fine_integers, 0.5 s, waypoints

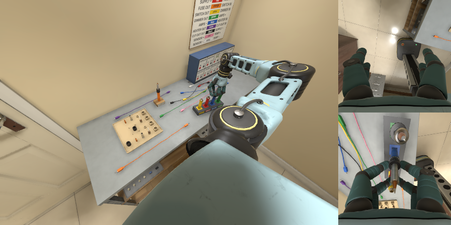R 224 -693 134, 3 9 -100, -93 38 1, 16, tips 19 -16 129, 19 16 130, -19 5 126, -19 -5 126. L 391 269 328, 0 0 -100, 0 -100 0, 112, tips 19 66 131, 19 -66 131, -19 -66 131, -19 66 131. Base. Head -52 50. Camera 100 -62 619, 40 -51 -76, -78 -62 0
22430,-69294,13385,-17084,25415,909,1614,1886,-1607,12941,1857,1627,13033,-1857,473,12628,-1857,-518,12632,39052,26853,32763,-31415,-11,37,11170,1857,6610,13104,1857,-6610,13103,-1857,-6610,13103,-1857,6613,13102,0,0,0,-9011,8644

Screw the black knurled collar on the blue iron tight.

23526,-70788,13363,-1654,30394,80,164,1886,497,11942,1857,-1768,11033,-1857,-1721,11239,-1857,1585,11237,39078,26824,32756,-31419,-12,44,11170,1856,6610,13104,1857,-6610,13103,-1857,-6610,13103,-1857,6613,13102,-1,-12,0,-8990,8646
